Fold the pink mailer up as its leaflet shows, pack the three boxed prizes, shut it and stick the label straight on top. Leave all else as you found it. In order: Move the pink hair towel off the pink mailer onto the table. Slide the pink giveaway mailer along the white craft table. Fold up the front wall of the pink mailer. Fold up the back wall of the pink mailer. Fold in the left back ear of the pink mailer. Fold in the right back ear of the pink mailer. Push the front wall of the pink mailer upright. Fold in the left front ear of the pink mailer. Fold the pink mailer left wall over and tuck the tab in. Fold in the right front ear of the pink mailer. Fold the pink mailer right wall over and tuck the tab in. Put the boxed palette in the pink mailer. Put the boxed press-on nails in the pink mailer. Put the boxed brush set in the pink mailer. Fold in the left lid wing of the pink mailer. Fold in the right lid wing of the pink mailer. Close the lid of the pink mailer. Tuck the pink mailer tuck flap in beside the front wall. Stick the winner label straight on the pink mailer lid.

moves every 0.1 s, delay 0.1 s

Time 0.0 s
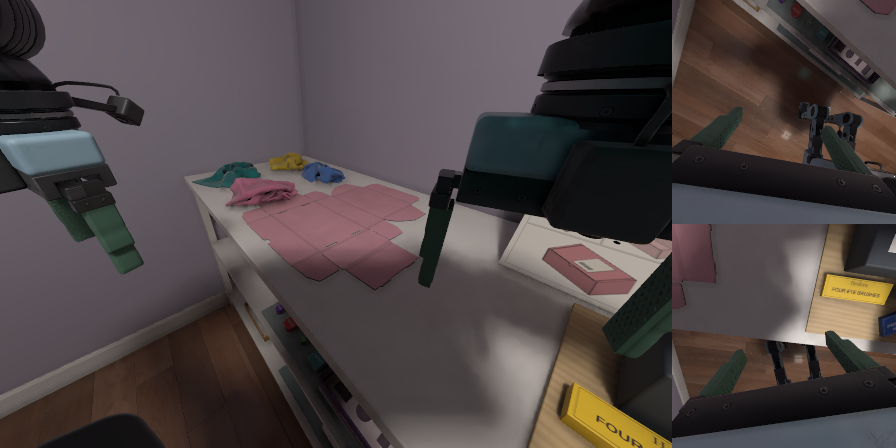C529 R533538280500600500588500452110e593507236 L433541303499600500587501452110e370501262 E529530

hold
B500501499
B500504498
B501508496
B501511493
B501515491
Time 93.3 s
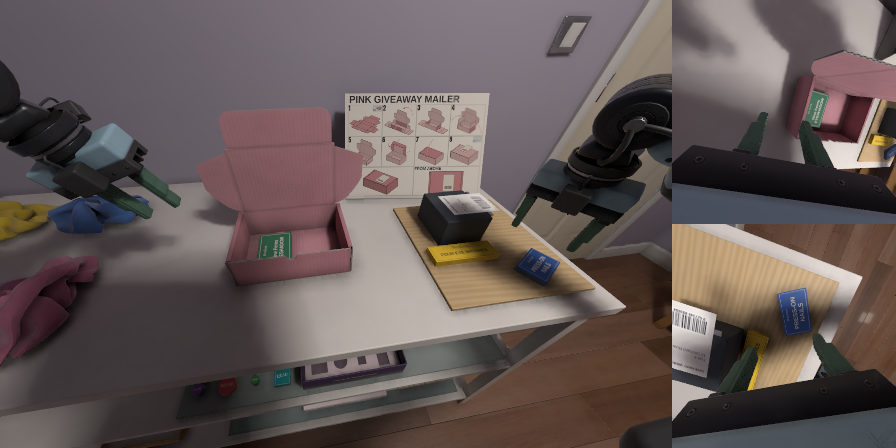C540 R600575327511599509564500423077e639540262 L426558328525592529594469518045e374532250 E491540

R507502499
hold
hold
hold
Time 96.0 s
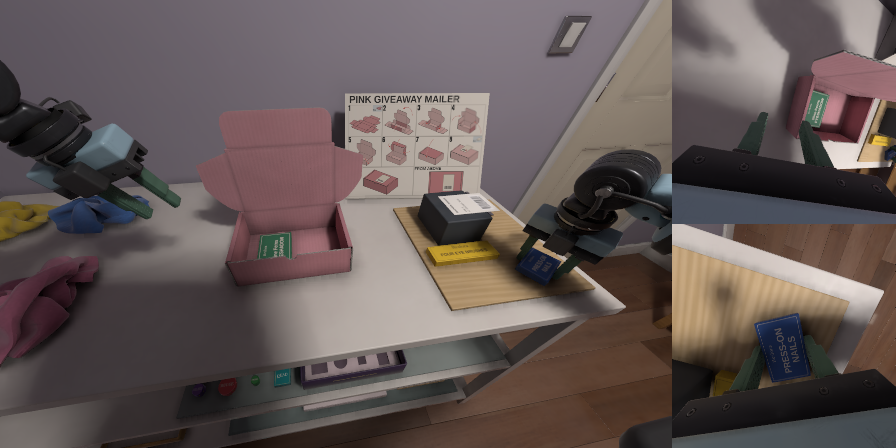C540 R608595328511599508562499422054e642544256 L426559328525592529594470518045e374532249 E491540

R478448501499492501500e490487516
R460464505499485500500e486487525
R443484508499479500500e480489532
R436496509499477500500e476491535
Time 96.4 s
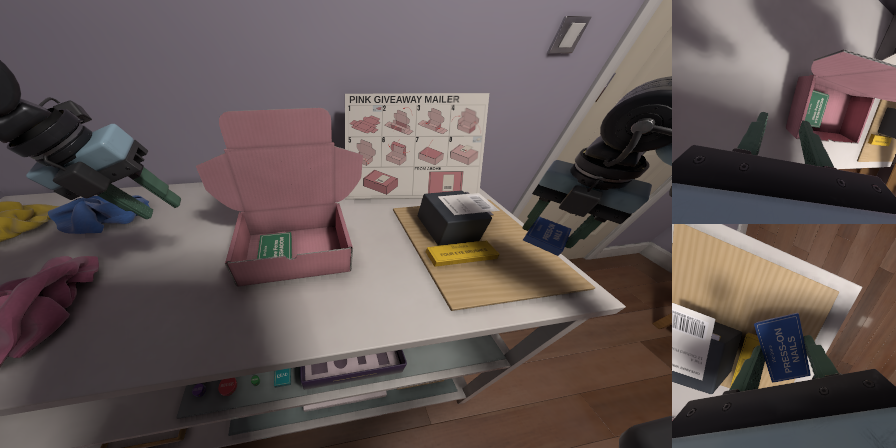C540 R597574329509599509571500430054e638539264 L426559328525592529594470518045e374532250 E491540

R436499509500476500500e473493535
R436500508500476501500e468494536
R435500508500476501500e466494534
R435500509500476501500e462493533
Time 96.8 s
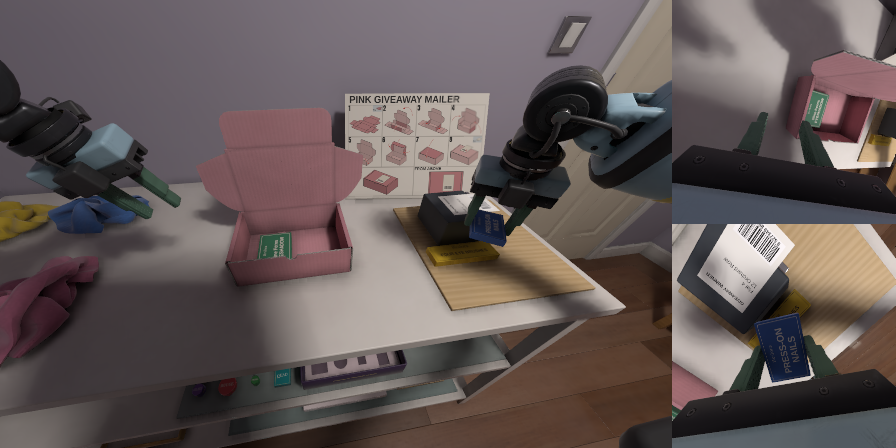C540 R569573332506599511592499460054e626535279 L426558328525592529594470518045e374532250 E491540

R435499509501476500500
R437500509501477500500
R436500509501477500500
R435499508501482501500
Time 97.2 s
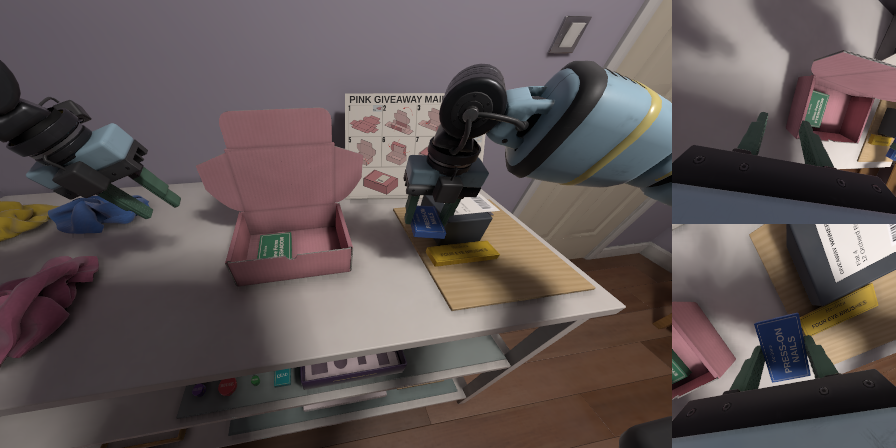C540 R540573336501599513600499496054e608533294 L426558328525592529594470518045e374532250 E491540

R436500506501488501500e447493519
R436500504501494500500e445493515
R436500502
R437506502501500500500
